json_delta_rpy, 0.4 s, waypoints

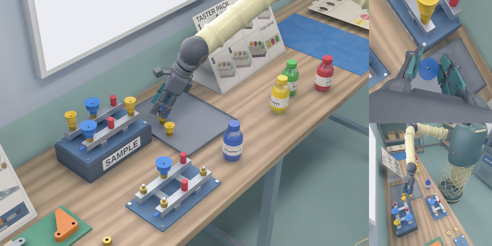R 924 65 930, 43 17 -89, 38 -92 1, 42. Camera 267 1372 1996, 32 -72 -61, -92 -40 0

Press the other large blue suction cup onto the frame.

{"arm": {"position": {"x": -62.8, "y": 132.1, "z": 28.3}, "rotation": {"roll": 0.4, "pitch": 0.1, "yaw": 8.1}, "grip": 0.37}}
